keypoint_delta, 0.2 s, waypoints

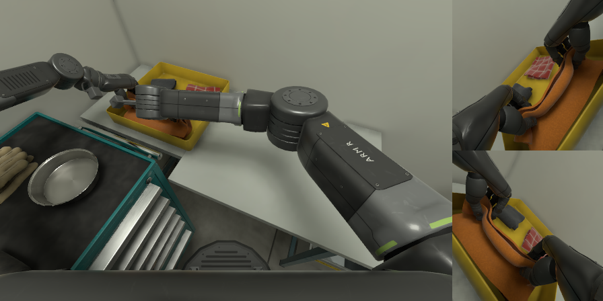R -168 474 459, 1 99 14, 7 -14 99, 3, tips 17 37 125, 18 56 126, 4 54 126, -13 47 122, -28 49 110. L -313 474 523, 10 99 10, -69 14 -71, 4, tips 18 -34 126, 23 -54 127, 4 -52 126, -13 -47 122, -27 -49 109. Base. Head 0 55. Camera 533, 0 83 56, 100 0 0

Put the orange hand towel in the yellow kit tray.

R505508512500500500499502492t503531486i502481492m501490495r500500500l500500500 L504508511502499501496500495t501466484i496519492m501509495r500500500l500500500 B500500500
